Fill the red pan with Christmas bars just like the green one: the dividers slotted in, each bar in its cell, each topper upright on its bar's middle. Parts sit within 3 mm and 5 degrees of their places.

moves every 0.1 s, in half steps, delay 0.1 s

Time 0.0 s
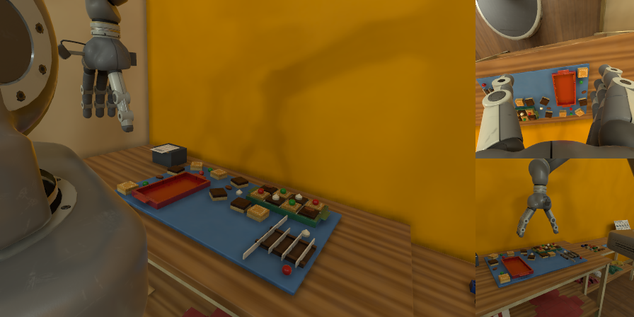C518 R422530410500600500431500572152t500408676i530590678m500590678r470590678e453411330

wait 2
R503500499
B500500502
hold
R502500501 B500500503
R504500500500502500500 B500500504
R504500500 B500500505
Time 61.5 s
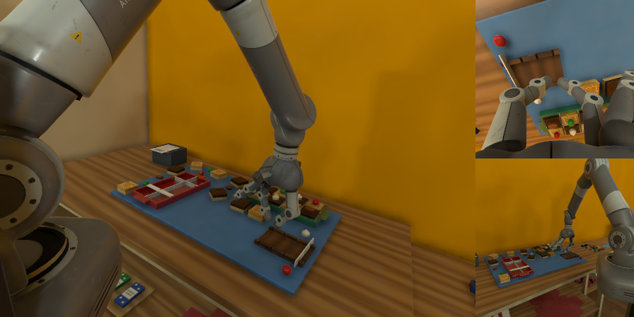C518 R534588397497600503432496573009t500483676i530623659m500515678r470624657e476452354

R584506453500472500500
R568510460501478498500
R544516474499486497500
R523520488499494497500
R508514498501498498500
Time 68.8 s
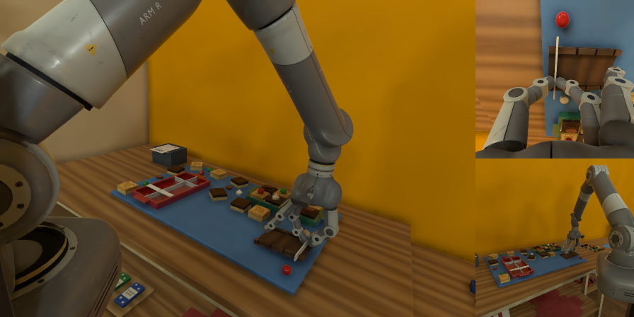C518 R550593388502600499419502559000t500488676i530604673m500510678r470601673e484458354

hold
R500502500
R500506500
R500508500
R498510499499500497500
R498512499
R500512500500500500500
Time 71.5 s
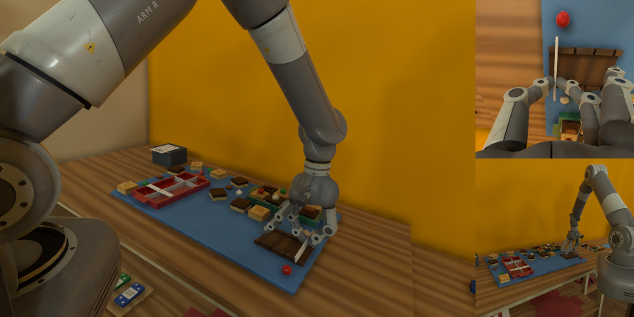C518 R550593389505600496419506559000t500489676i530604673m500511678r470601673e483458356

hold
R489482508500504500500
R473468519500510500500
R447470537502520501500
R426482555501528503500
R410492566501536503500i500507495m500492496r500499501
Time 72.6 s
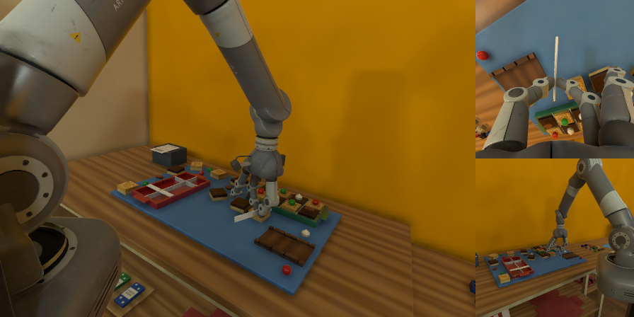C518 R515587414501600498462502592000t500489676i530605672m500510678r470600674e459452365

R411500565505550503500e443502528
R408500565505550503500e445502524
R409500564503548502500
R408500565504548500500
R406500569504548500500
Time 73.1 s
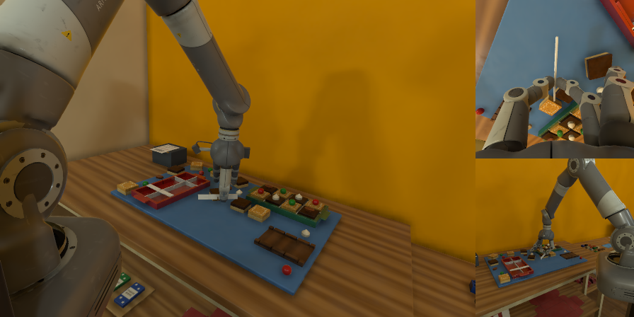C518 R489587433500600502509498600000t500489676i530605672m500510678r470600674e443453373

R403500571504548500500
R400502572505546498500
R403502571505542498500
R413506561503534499500
R429510552503526499500
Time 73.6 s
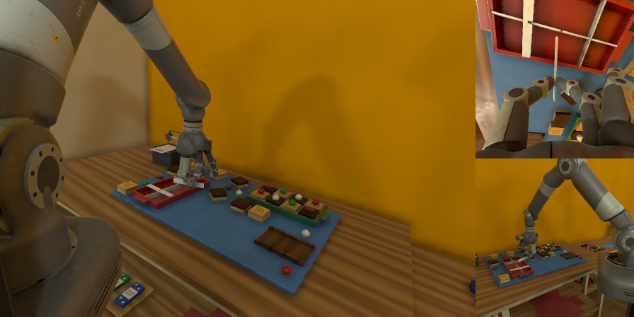C518 R462587453502600505550494586000t500489676i530605672m500510678r470600674e424460379

R453516535503516499500
R473520519502508501500
R489514508
R499508502
hold
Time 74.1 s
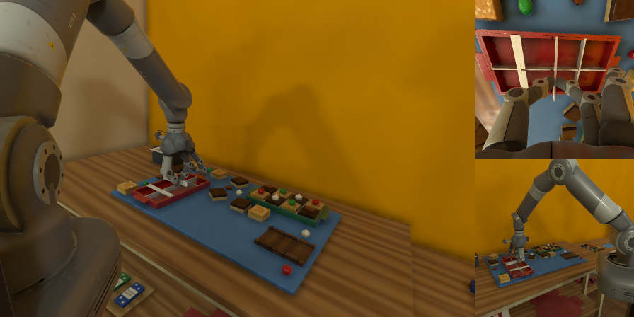C518 R453592460503600506559494580000t500489676i530605672m500510678r470600674e420464383

hold
hold
hold
R500500500500502500500
hold
hold
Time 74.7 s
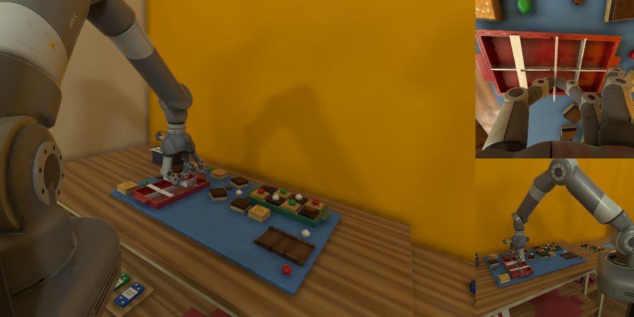C518 R453592460503600506560494580000t500489676i530605672m500510678r470600674e420464383

R497496494498500499500
R494496490496500500500
R495498493
hold
R500502500
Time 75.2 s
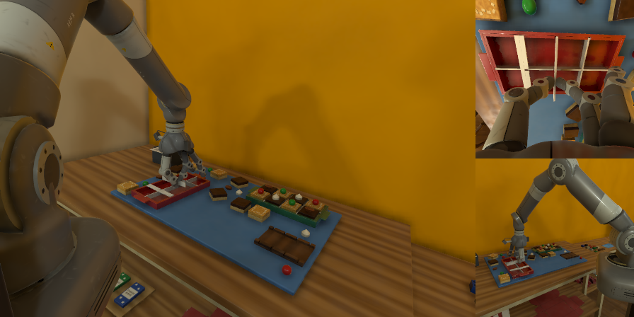C518 R452591458503600504560495580000t500489676i530605672m500510678r470600674e419463382

hold
hold
hold
hold
R501504498504500505500
R501508498507500508500
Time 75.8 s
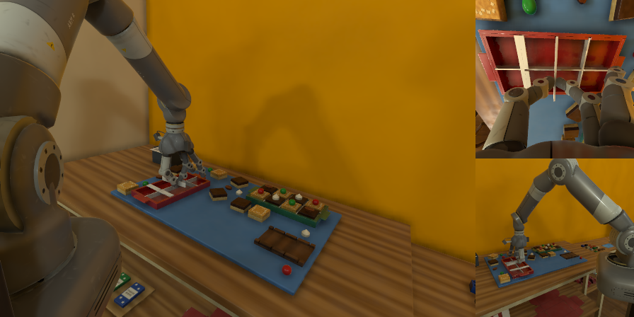C518 R452592458502600505560495580000t500489676i530605672m500510678r470600674e420463382

R503506499
R502506501
hold
R502502501
R502502501
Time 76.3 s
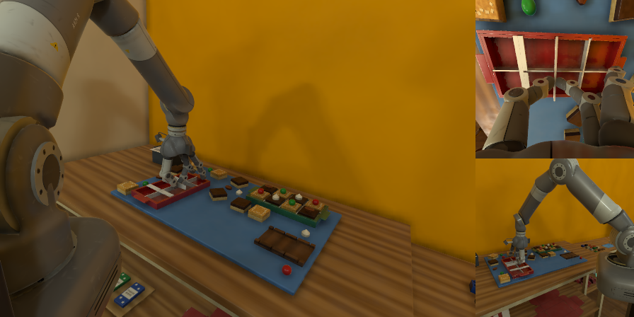C518 R452593458499600507560495580000t500489676i530605672m500510678r470600674e422463382

R499502497
R499502497499500497500
R499502497
R498502499497500498500
R501502503
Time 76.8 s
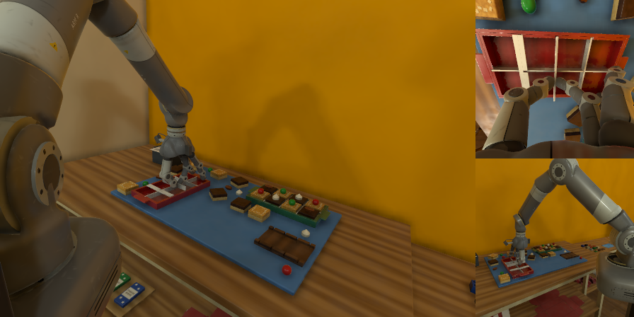C518 R452594458501600505560495580000t500489676i530605672m500510678r470600674e421464383

R501504503499500497500
hold
R497502501
R499502502
R500502500
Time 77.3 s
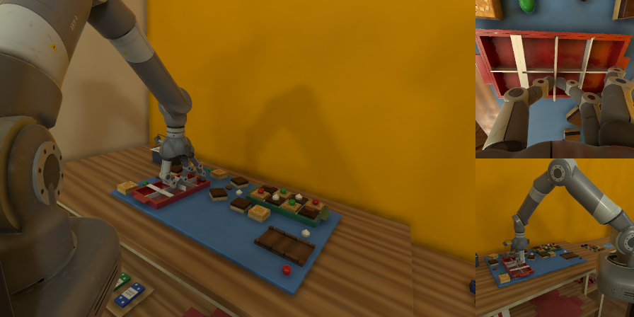C518 R452595458502600505560495580000t500489676i530605672m500510678r470600674e420465383

hold
hold
hold
hold
R500496500
R500492500501500503500
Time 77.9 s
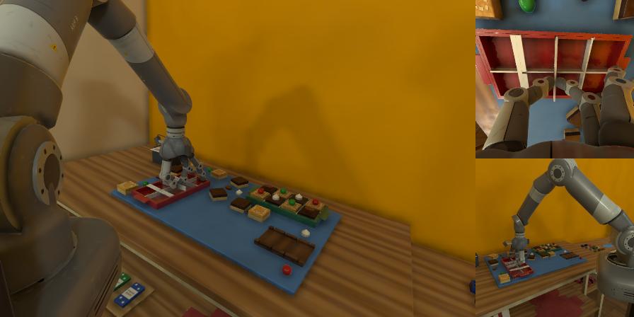C518 R452595458502600505560495580000t500489676i530605672m500510678r470600674e420464383

R501490498508500514500
R502492497517500523500
R504490497514500517500
hold
R497496501
